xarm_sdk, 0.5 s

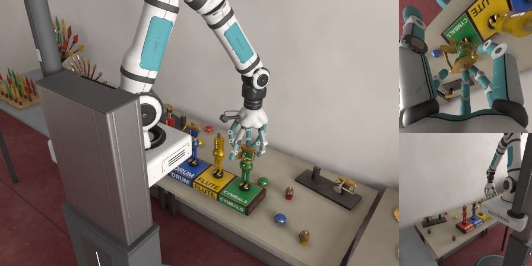R 375 -188 220, -5 -2 -100, 100 -2 -5, 74, tips 0 -107 138, 48 -15 150, 8 11 147, -8 11 147, -48 -15 149. Base. Camera -527 -656 905, 68 51 -53, 60 -80 0
arm.set_servo_cartesian([375.4, -188.2, 219.8, -177.0, 1.1, 89.0])
arm.set_gripper_position(397)
arm.move_thumb(0.0, -107.3, 137.9)
arm.move_index(48.0, -14.8, 149.6)
arm.move_middle(7.9, 11.0, 146.6)
arm.move_ring(-8.1, 11.2, 146.5)
arm.move_little(-48.0, -14.6, 149.5)
base.move(0.0, 0.0, 0.0)

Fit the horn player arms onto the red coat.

arm.set_servo_cartesian([396.9, -215.2, 276.5, -177.0, 1.2, 88.5])
arm.set_gripper_position(399)
arm.move_thumb(0.0, -107.6, 137.7)
arm.move_index(48.0, -15.8, 147.6)
arm.move_middle(8.4, 11.4, 146.9)
arm.move_ring(-7.7, 11.0, 146.0)
arm.move_little(-47.9, -15.5, 147.5)
base.move(0.1, 0.0, 0.0)
